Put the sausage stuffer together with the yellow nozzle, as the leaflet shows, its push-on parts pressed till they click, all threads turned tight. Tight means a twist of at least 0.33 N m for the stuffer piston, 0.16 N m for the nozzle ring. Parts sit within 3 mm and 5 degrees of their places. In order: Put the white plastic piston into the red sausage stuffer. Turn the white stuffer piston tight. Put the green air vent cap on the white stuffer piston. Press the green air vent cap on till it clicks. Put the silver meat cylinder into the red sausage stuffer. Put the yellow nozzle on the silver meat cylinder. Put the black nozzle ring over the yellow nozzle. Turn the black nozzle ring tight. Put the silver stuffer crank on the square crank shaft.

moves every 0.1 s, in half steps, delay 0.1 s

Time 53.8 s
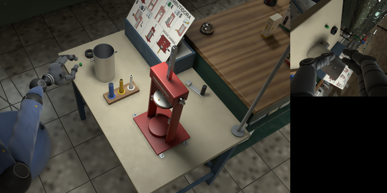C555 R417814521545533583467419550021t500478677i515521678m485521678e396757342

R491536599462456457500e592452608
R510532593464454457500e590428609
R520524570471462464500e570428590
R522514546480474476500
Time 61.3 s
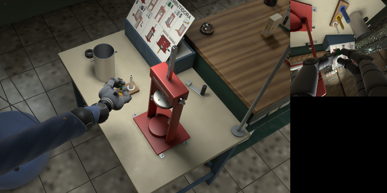C555 R486773451529548583423461550002t500486676i515515678m485506675e377694316

R591478444t500508497i500487495
R588482446t500507498m500501501
R582486453498502500500m500502501
R561490466t500506498
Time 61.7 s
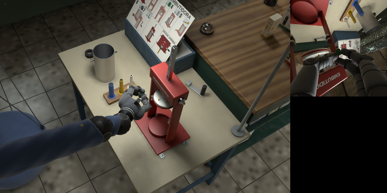C555 R507769437530548583423461550001t500486676i515516678m485504674e382693320

R538492481i500488496m500502501e520498516
R515496491t500505498i500489496m500502501
Rt500504498i500490496m500502501
Rt500503499m500502501
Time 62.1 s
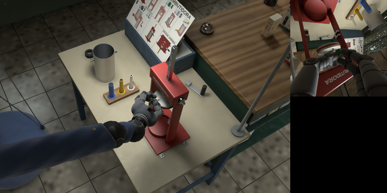C555 R516767431530548582423461551002t500486676i515515679m485506675e386692323

R498496502i500491497m500502501
R500498504i500490496
R511500513504500500500t500505498
R524504522510500501500
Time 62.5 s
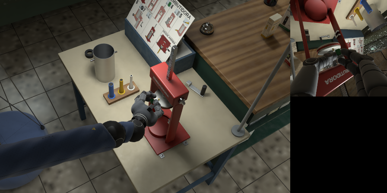C555 R517768431530548582423461551004t500485677i515515678m485508676e386692324

R528506526510500503500
R526506524510500503500i500492497
R514500517
hold
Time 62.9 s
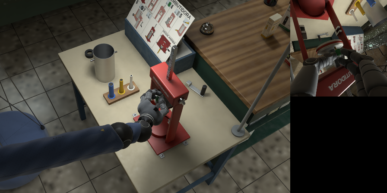C555 R523769436529543586424456548004t500485677i515515678m485509676e392698328

hold
hold
hold
hold
